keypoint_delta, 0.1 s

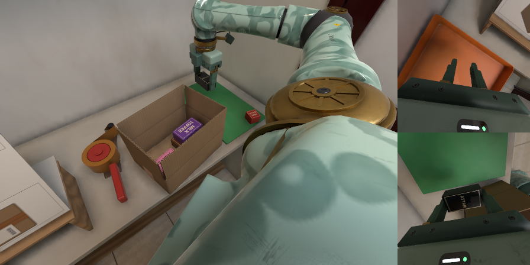R 21 368 546, 1 100 1, 61 0 -80, 75. L -520 364 -289, -36 90 23, 54 -1 84, 32. Base. Head -57 50. Camera 548, 0 77 64, 100 0 0

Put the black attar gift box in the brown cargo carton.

R490459468500501492499500505 L500500500 B500500500 E500500
